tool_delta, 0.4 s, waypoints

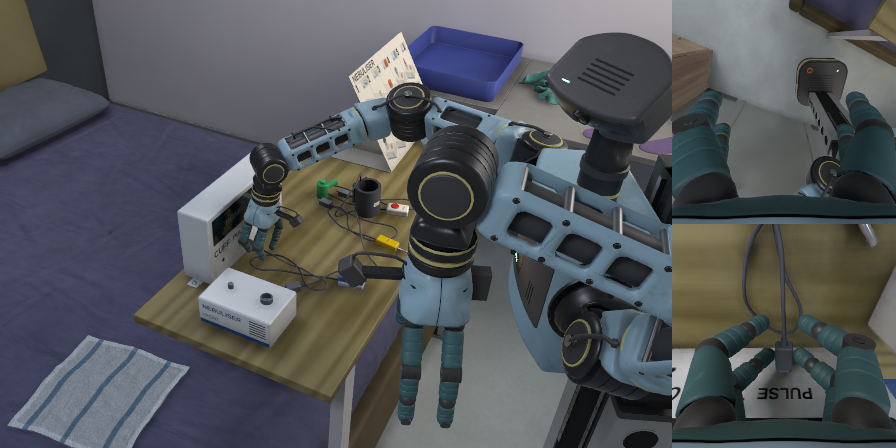R -132 882 1137, -11 99 6, -44 0 -90, 26, tips 19 -21 131, 19 21 131, -19 17 130, -19 -17 130. L 110 495 458, 0 100 0, 6 0 100, 112, tips 19 66 131, 19 -66 131, -19 -66 131, -19 66 131. Base. Camera 932, 2 58 81, 100 -4 0

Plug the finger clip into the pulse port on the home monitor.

R511500500499502500501t500500500i500500500m500503501r500497501 L500500500500500500500
